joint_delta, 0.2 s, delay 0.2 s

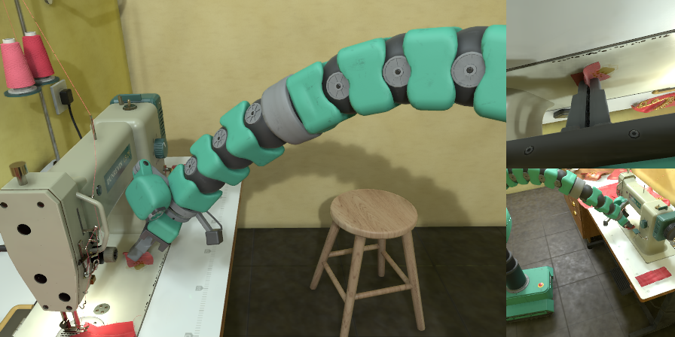R joints -2 24 12 12 33 9 -59, 867 -129 778, 66 11 -75, -16 99 0, 2. Torso joints 242. Camera 513 447 1250, 20 -88 -44, -98 -20 -4

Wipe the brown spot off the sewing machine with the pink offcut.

R483490494518507482503498
